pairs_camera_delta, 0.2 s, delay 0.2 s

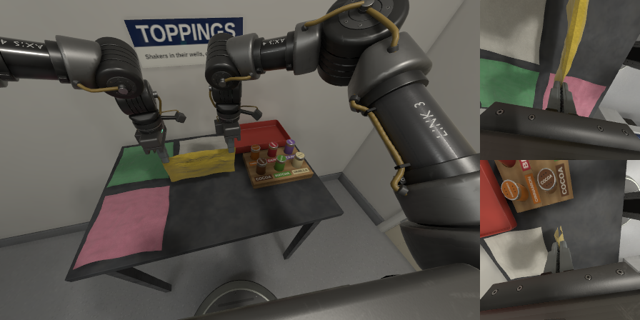R -32 -41 566, 0 70 71, 22 70 -68, 3. L -249 -5 534, 0 70 72, 22 70 -68, 3. Base. Head -9 46. Camera 569, 0 -70 -72

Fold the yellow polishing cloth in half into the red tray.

R: position x=+0 y=+0 z=+0 grip=+2 | L: position x=+0 y=+0 z=+0 rotation rx=+0.0 ry=-0.1 rz=+0.1 grip=-3 | base forward=+56 left=-1 turn_left=-1.4
